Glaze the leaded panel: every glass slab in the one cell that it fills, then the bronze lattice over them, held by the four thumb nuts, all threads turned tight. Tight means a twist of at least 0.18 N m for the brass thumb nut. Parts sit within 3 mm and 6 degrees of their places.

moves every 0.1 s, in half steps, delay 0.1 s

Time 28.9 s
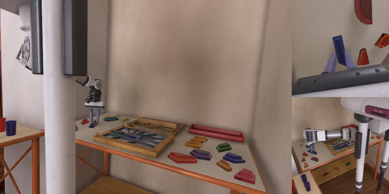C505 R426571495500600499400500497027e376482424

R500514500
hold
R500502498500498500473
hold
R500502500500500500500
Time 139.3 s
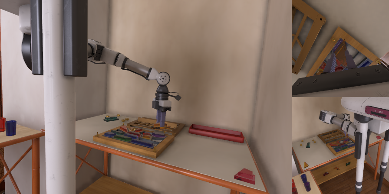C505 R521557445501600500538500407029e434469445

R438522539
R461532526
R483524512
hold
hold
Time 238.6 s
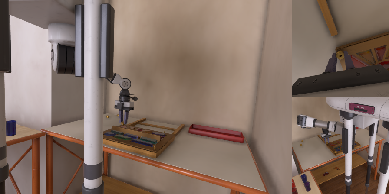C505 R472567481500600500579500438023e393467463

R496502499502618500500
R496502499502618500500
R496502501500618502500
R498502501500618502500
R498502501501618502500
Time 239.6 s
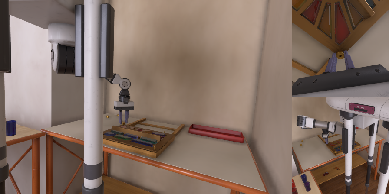C505 R472567481501600500406501465023e392468463

R498502501502618500500
R498502501502618500500
R500502502501618502500
R500502502501612502500
R500502502500572500500
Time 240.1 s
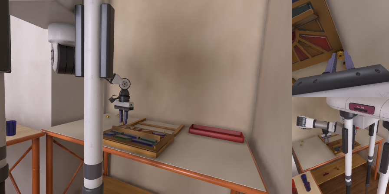C505 R472567481501600500424501565023e391469463

R500502502500528500500
hold
hold
R500502502500500500511
hold
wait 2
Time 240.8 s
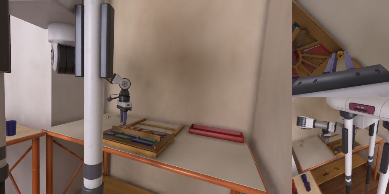C505 R472567481501600499448501585023e391469463

hold
hold
R500500500500494500500
R500500500500454500500
R500500500500410500500
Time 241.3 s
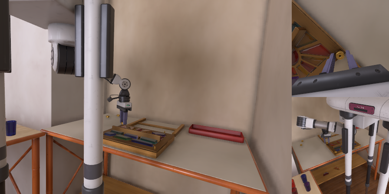C505 R472567481501600499447501585034e392469463

R500498498500388500500
R500498498500384500500
R500500500500384500500
R500500500500384500500
R500500500500384500500
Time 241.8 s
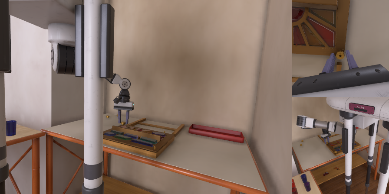C505 R472567481501600500400501507034e392468463

R500500498500384500500
R500500500500384500500
R500500500500384500500
R500500500500384500500
R500500500500384498500
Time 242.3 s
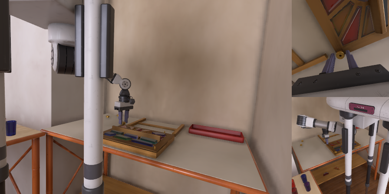C505 R472567481500600500445500416034e393467463

R500500500500384498500
R500500500500384500500
R500500500500384500500
R500500500500384500500
R500500500500384498500
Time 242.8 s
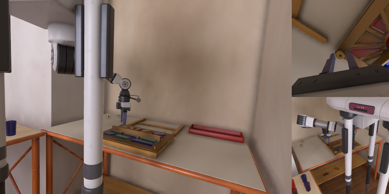C505 R472567481500600500546500411034e393467463

R500500500500384500500
R500500500500384500500
R500500500500384500500
R500500500500384500500
R500500500500382500500
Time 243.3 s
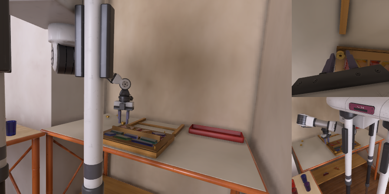C505 R472567481500600500600500496034e393466463

R500500500500382500500
R500500500500384500500
R500500500500384500500e498502500
R500500500500392500466
R500500500500432500500
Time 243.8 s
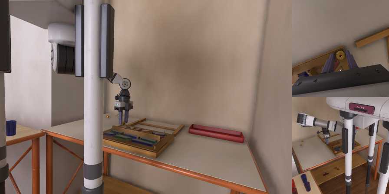C505 R472567481500600500552500585034e394465463

R500500500500474500500
hold
hold
hold
R500500500500508500500
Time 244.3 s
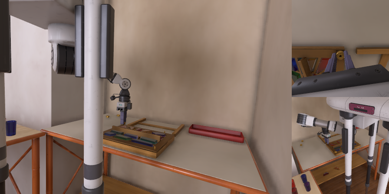C505 R472567481500600500524500597023e394465463

R500500500500546500500
R500500500500590500500
R500500500500612500500
R500500500500616500500
R500500498500616500500
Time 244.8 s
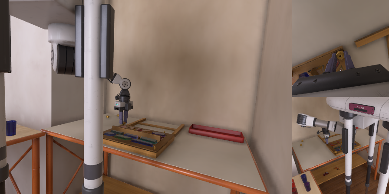C505 R472567481500600500570500571023e393466463

R500500498500616500500
R499500498500616500500
R499500498500616500500
R499500498500616500500
R499502498500616500500
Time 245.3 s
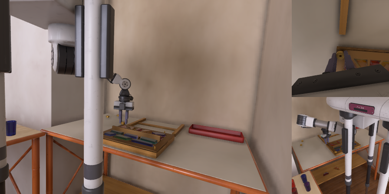C505 R472567481500600500597500474023e393467463

R498502500500616502500
R498502500500616502500
R498502500500616500500
R498502500500618500500
R498502500500618500500
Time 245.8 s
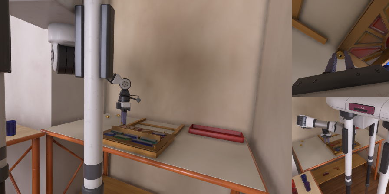C505 R472567481501600500525499403023e392468463

R498502500500616500500
R498502500502616500500
R498502500502616500500
R498502500500616500500
R498502500500616502500
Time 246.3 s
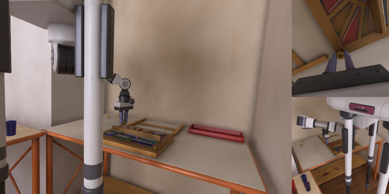C505 R472567481501600500428500431023e392468463

R498502500502616500500
R498502501500616500500
R498502501500616502500
R500502500500616502500
R500502500500616500500
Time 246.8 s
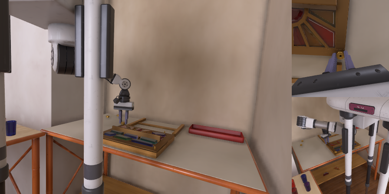C505 R472567481501600500404501529023e392469463

R500502500502608500500
R500502500502570500500
R500502500500528500500
hold
hold
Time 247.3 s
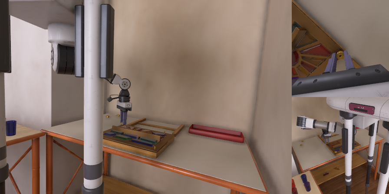C505 R472567481501600500448501586023e391469463

R500502500500498500511
hold
hold
hold
hold
hold
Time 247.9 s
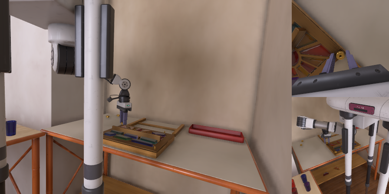C505 R472567481501600500448501585034e391469463

R500498500500492500500
R500498500500454500500
R500500500500410500500
R500500500500388500500
R500500500500384500500
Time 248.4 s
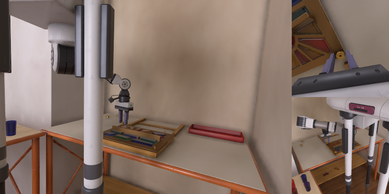C505 R472567481501600500417501556034e392469463

R500500500500384500500
R500500500500384500500
R500500500500384500500
R500500500500384500500
R500500500500384500500
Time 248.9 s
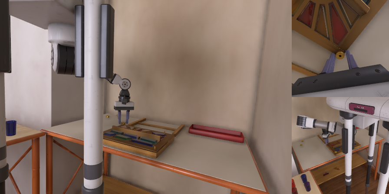C505 R472567481500600500411500455034e392468463

R500500500500384498500
R500500500500384498500
R500500500500384500500
R500500500500384500500
R500500500500384500500
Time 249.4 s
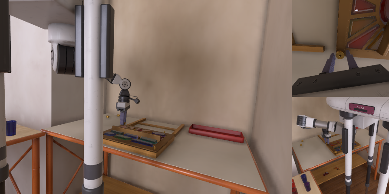C505 R472567481500600500495500400034e392468463

R500500500500384498500
R500500500500384498500
R500500500500384500500
R500500500500384500500
R500500500500384500500
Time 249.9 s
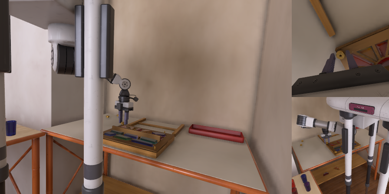C505 R472567481500600500584500446034e393467463

R500500500500384500500
R500500500500384500500
R500500500500384500500
R500500500500384500500
R500500500500384500500
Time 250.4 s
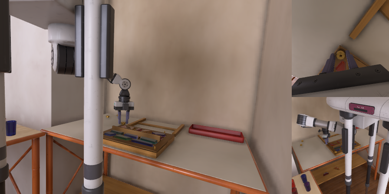C505 R472567481500600500588500547034e393466463

R500500500500384500500
R500500500500392500466
R500500500500430500500
hold
R500500500500496500500
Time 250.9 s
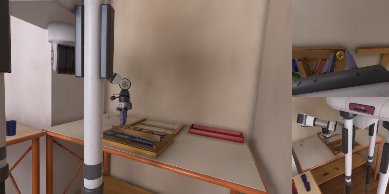C505 R472567481500600500524500597025e394465463

hold
hold
R500500500500508500500
R500502500500546500500
R500502500500590500500
R500502498500612500500
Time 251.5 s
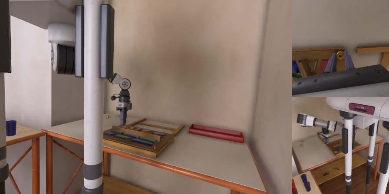C505 R472567481500600500536500593023e394465463

R500502498500616500500
R500502498500616500500
R500502498500616500500
R500502498500616500500
R499502498500616500500
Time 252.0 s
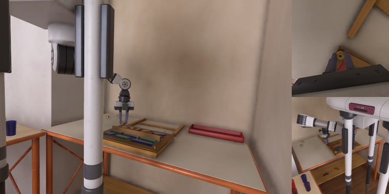C505 R472567481500600500599500516023e393466463

R499502498500616500500
R499502498500616500500
R499502498500618502500
R499502498500618502500
R498502500500616500500
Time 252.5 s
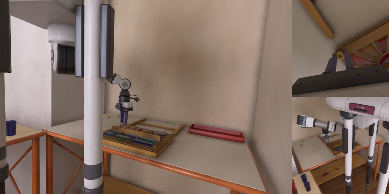C505 R472567481501600500562499422023e393467463

R498502500500616500500
R498502500500616500500
R498502500502616500500
R498502500502616500500
R498502500500616502500
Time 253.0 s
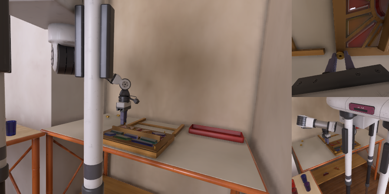C505 R472567481501600500462500407023e392468463

R498502501500616502500
R498502501500616500500
R498502501500616500500
R498502501502616500500
R500502502502616500500
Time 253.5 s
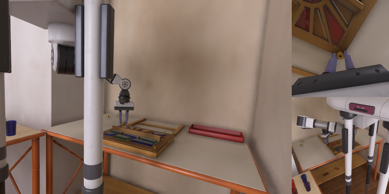C505 R472567481501600499401500487023e392469463

R500502502500616500500
R500502502500616500500
R500502502502608500500
R500502502502570500500
hold
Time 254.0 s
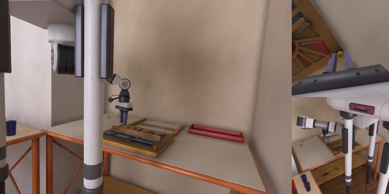C505 R472567481501600499438501579023e392469463

hold
R500502500500500500500
hold
hold
R500502500500500500511
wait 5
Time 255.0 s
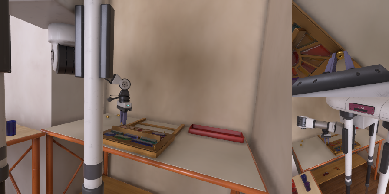C505 R472567481501600499449501586023e392469463

hold
hold
R502500500500490500500
R500500500500452500500
R500500500500410500500
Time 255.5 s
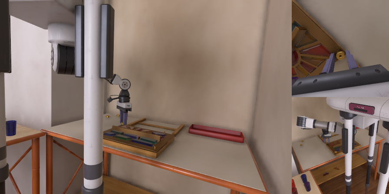C505 R472567481501600499443501582034e392469463

R500500500500388500500
R500500500500384500500
R500500500500384500500
R500500500500384500500
R500500500500384500500
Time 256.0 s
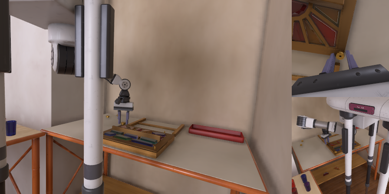C505 R472567481500600500400500496034e392469463

R500500500500384500500
R500500500500384500500
R500500500500384500500
R500500500500384500500
R500500500500384498500
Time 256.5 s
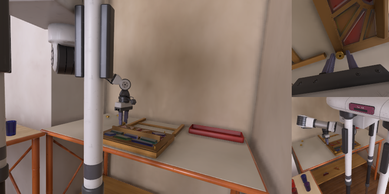C505 R472567481500600500454500411034e393468463

R500500500500384498500
R500500500500384500500
R500500500500384500500
R500500500500384500500
R500500500500384500500
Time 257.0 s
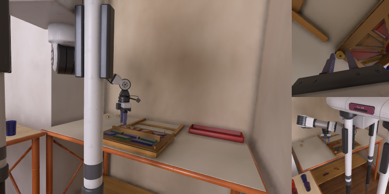C505 R472568481500600500555500416034e393468463

R500500500500384500500
R500500500500384500500
R500500500500384500500
R500500500500384500500
R500500500500384500500
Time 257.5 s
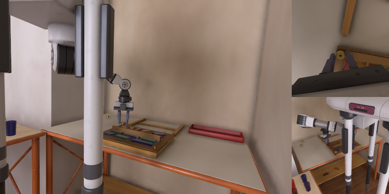C505 R472567481500600499600500507034e393467463

R500500500500384500500e498502500
R500500500500384500500
R500500500500384500500
R500500500500390500466
R500500500500430500500
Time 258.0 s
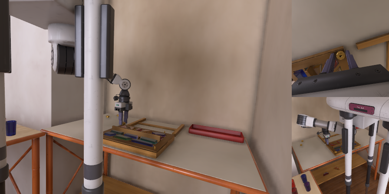C505 R472567481500600499544500590034e393467463

R500500500500474500500
hold
R500500500500500500500
hold
R500500500500508500500
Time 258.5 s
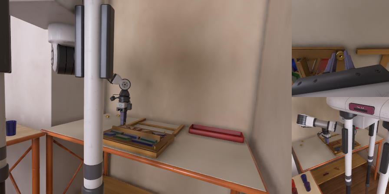C505 R472567481500600500524500597023e393466463

R500500500500548500500
R500500500500590500500
R500500500500610500500
R500500498500614500500
R500500498500616500500
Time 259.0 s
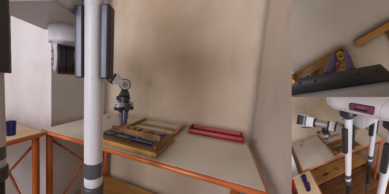C505 R472567481500600500577500564023e393467463

R500500498500618500500
R500500498500618500500
R499500498500616500500
R499500498502616500500
R499500498502616500500
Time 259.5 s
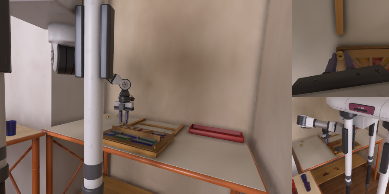C505 R472568481500600499593499464023e393468463

R499500498500616500500
R499500498500616502500
R498500500500616502500
R498500500500616502500
R498500500500616502500
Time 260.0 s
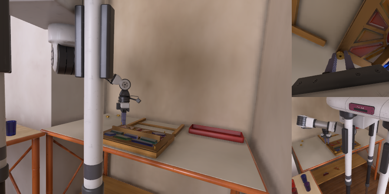C505 R472568481501600500514500401023e392468463

R498500500500616502500
R498500500500616502500
R498500500500616500500
R498500500502616500500
R498500501502616500500
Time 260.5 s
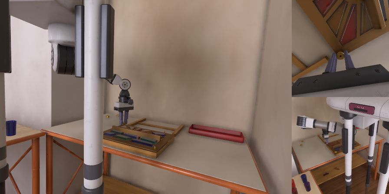C505 R472568481501600499421500439023e392469463

R498500501500616500500
R498500501500616500500
R500500502502618500500
R500500502502618500500
R500500502502616500500
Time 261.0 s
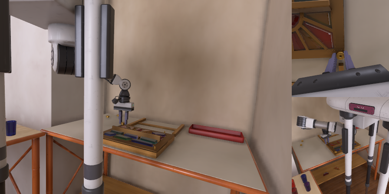C505 R472568481501600499408501539023e392469463

R500500500502608500500
R500500500502570500500
hold
hold
hold
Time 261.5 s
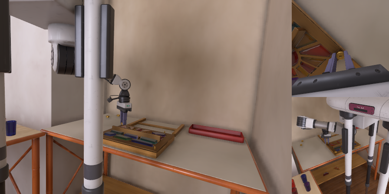C505 R472568481501600500448501585023e392469463

hold
hold
hold
hold
R502500500500500500511
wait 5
R500500500500476500500
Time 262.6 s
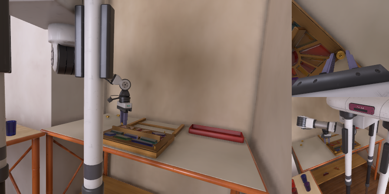C505 R472568481501600500448501585034e392469463

R500500500500436500500
R500500500500406500500
R500500500500394500500
R500500500500392500500
R500500500500392500500
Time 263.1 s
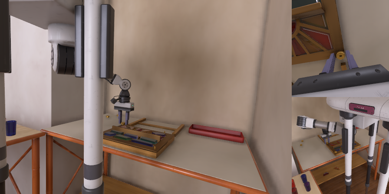C505 R472568481500600500405500533034e392469463

R500500500500392500500
R500500500500392500500
R500500500500392500500
R500500500500392500500
R500500500500392500500
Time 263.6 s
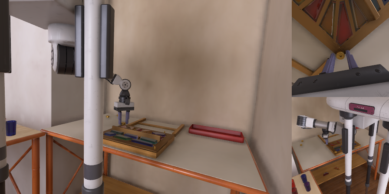C505 R472568481500600500420500439034e393468463

R500500500500392498500
R500500500500392498500
R500500500500392500500
R500500500500392500500
R500500500500392500500
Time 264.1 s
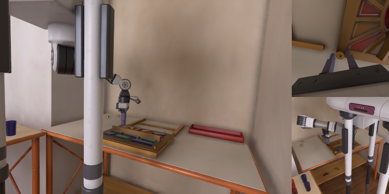C505 R472568481500600500506500400034e393468463

R500500498500392500500
R500500500500392500500
R500500500500394500500
R500500500500392500500e496502499
R500500500500392500500
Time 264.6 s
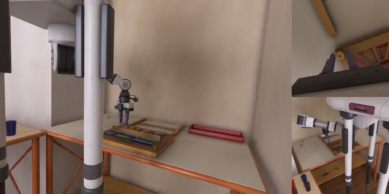C505 R472568481500600499586500450034e393467463

R500500500500392500500
R500500500500392500500
R500500500500392500500
R500500500500416500466
R500500500502458500500
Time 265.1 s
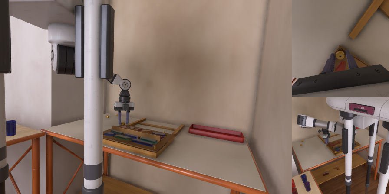C505 R472568481500600499590500543034e393467463

hold
R500500500500500500500
hold
hold
R500500500500524500500
R500500500500564500500
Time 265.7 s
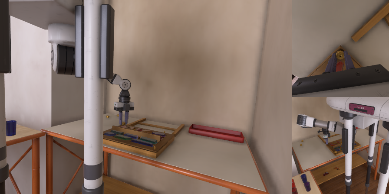C505 R472568481500600500585500552023e393467463

R500500500500594500500
R500500500500606500500
R500500500500608500500
R500500500500606500500
R500500500500606500500
